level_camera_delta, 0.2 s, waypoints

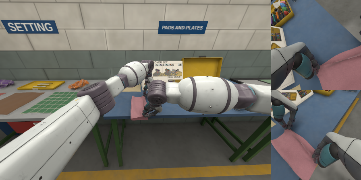R 65 421 451, -55 80 24, 82 46 34, 0, tips 17 51 152, 29 61 154, 6 64 155. L 91 416 666, -45 89 1, -89 -45 -6, 0, tips 17 -47 152, 29 -56 152, 6 -61 154. Base. Camera 1302, 0 48 88, 100 0 0

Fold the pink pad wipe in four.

R500500499500500500524t504481502i501521500m500516499 L500500501500500500527t504516502i501474502m499481500 B500500500
